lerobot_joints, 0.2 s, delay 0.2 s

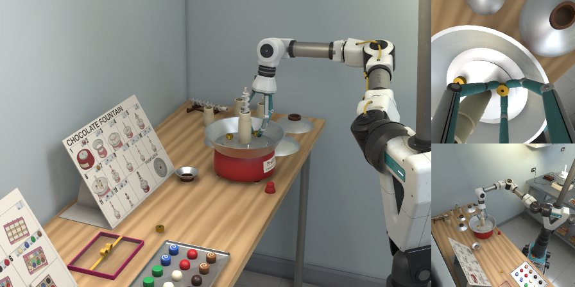R joints 65 123 -69 85 -64 81 -10, 256 -700 126, 16 10 -98, -88 46 -10, 19, tips 0 -15 198, 13 5 198, -15 11 199. Torso joints 272. Base. Camera 830 1404 1078, -18 -89 -42, -98 20 0
{"j1.pos": 65.2, "j2.pos": 122.9, "j3.pos": -69.2, "j4.pos": 84.9, "j5.pos": -63.6, "j6.pos": 81.4, "j7.pos": -9.7, "grip.pos": 11, "thumb_x.pos": 0.0, "thumb_y.pos": -14.9, "thumb_z.pos": 198.1, "index_x.pos": 13.0, "index_y.pos": 5.2, "index_z.pos": 198.0, "middle_x.pos": -15.0, "middle_y.pos": 11.3, "middle_z.pos": 198.8, "t1.pos": 271.6, "forward.pos": 0.0, "left.pos": 0.0, "turn_left.pos": 0.0}

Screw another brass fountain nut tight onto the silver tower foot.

{"j1.pos": 61.1, "j2.pos": 128.1, "j3.pos": -69.2, "j4.pos": 92.6, "j5.pos": -64.0, "j6.pos": 71.4, "j7.pos": 30.2, "grip.pos": 3, "thumb_x.pos": 0.0, "thumb_y.pos": -14.0, "thumb_z.pos": 198.1, "index_x.pos": 11.5, "index_y.pos": 5.9, "index_z.pos": 198.0, "middle_x.pos": -13.4, "middle_y.pos": 9.4, "middle_z.pos": 198.7, "t1.pos": 271.9, "forward.pos": -0.2, "left.pos": -0.1, "turn_left.pos": 0.0}
